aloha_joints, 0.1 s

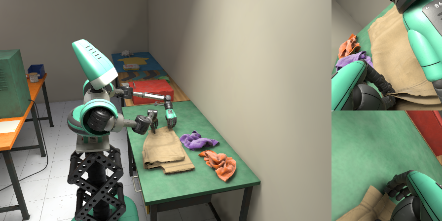R joints 66 -20 -92 49 67 -43 -23, 416 293 818, 20 -5 -98, 1 100 -5, 52, tips 15 13 124, 21 80 125, 4 81 125, -13 81 122, -28 83 109. L joints 62 44 -66 55 116 -76 -93, 535 263 849, 0 -11 -99, 0 99 -11, 0, tips 15 -37 124, 22 -50 126, 8 -50 126, -13 -47 122, -27 -49 109. Torso joints 298. Base. Camera 71 -1449 1841, 22 87 -43, 97 -24 1
[1.088, 0.774, -1.155, 0.961, 2.025, -1.324, -1.617, 0.00, 0.015, -0.037, 0.124, 0.022, -0.050, 0.126, 0.008, -0.050, 0.126, -0.013, -0.047, 0.122, -0.027, -0.049, 0.109, 1.154, -0.341, -1.605, 0.855, 1.163, -0.754, -0.397, 0.54, 0.015, 0.013, 0.124, 0.021, 0.080, 0.125, 0.004, 0.081, 0.125, -0.013, 0.081, 0.122, -0.028, 0.083, 0.109, 0.298, 0.000, 0.000, 0.000]

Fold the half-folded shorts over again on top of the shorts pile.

[1.089, 0.773, -1.155, 0.958, 2.025, -1.325, -1.618, 0.00, 0.020, -0.073, 0.106, 0.018, -0.029, 0.115, 0.005, -0.039, 0.120, -0.013, -0.048, 0.122, -0.027, -0.049, 0.109, 1.142, -0.346, -1.596, 0.843, 1.153, -0.756, -0.408, 0.54, 0.015, 0.013, 0.124, 0.021, 0.081, 0.125, 0.004, 0.081, 0.125, -0.013, 0.081, 0.122, -0.027, 0.083, 0.109, 0.297, 0.000, 0.000, 0.000]
